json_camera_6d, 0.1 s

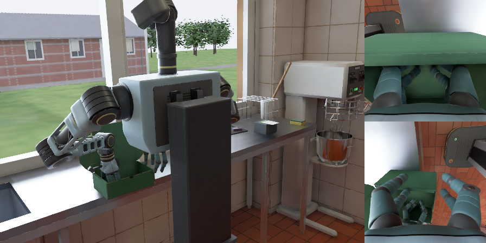R -131 206 1488, -20 95 23, 59 30 -75, 64, tips 19 -40 131, 19 40 131, -19 40 131, -19 -41 131. L -311 291 1433, 9 95 29, -58 -19 79, 11, tips 19 15 129, 19 -12 128, -19 -18 131, -19 18 131. Base. Camera 1553, -4 -97 -24
{"right": {"position": [-0.131, 0.206, 1.488], "rotation": [0.782, 0.012, 0.623, 0.592, 0.301, -0.748], "gripper": 0.064, "thumb": [0.019, -0.040, 0.131], "index": [0.019, 0.040, 0.131], "middle": [-0.019, 0.040, 0.131], "ring": [-0.019, -0.041, 0.131]}, "left": {"position": [-0.311, 0.291, 1.433], "rotation": [-0.810, 0.241, -0.534, -0.579, -0.186, 0.794], "gripper": 0.011, "thumb": [0.019, 0.015, 0.129], "index": [0.019, -0.012, 0.128], "middle": [-0.019, -0.018, 0.131], "ring": [-0.019, 0.018, 0.131]}, "base": [0.000, 0.000, 0.000]}

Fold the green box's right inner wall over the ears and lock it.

{"right": {"position": [-0.131, 0.211, 1.491], "rotation": [0.790, -0.002, 0.614, 0.592, 0.265, -0.761], "gripper": 0.064, "thumb": [0.018, -0.041, 0.131], "index": [0.019, 0.041, 0.131], "middle": [-0.019, 0.040, 0.131], "ring": [-0.019, -0.038, 0.133]}, "left": {"position": [-0.312, 0.268, 1.427], "rotation": [-0.805, 0.253, -0.537, -0.583, -0.169, 0.795], "gripper": 0.021, "thumb": [0.019, 0.019, 0.131], "index": [0.019, -0.018, 0.131], "middle": [-0.019, -0.019, 0.131], "ring": [-0.019, 0.018, 0.131]}, "base": [0.000, 0.000, 0.000]}
